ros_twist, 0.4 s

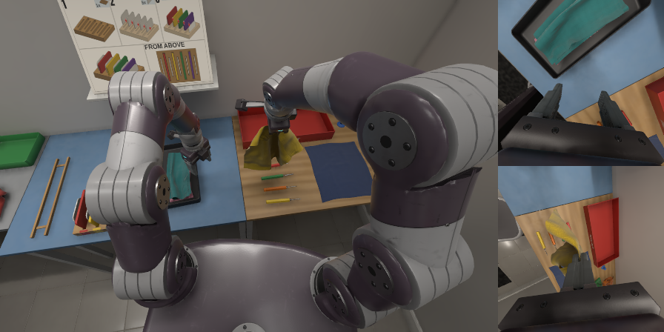R 466 -32 1199, 43 0 -90, 89 17 42, 3. L 457 227 971, 1 0 -100, 86 -51 0, 68. Base. Head 5 57. Camera 13 6 1678, 54 4 -84, 8 -100 0

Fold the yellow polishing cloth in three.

right_twist: {linear: {x: 0.001, y: 0.003, z: 0.000}, angular: {x: 0.00, y: 0.00, z: 0.00}}
right_gripper: {position: 0.005}
left_twist: {linear: {x: 0.001, y: 0.002, z: -0.001}, angular: {x: 0.00, y: 0.00, z: 0.00}}
left_gripper: {position: 0.068}
cmd_vel: {linear: {x: -0.070, y: 0.289}, angular: {z: 0.209}}
head: {pan: 0.00, tilt: 0.00}
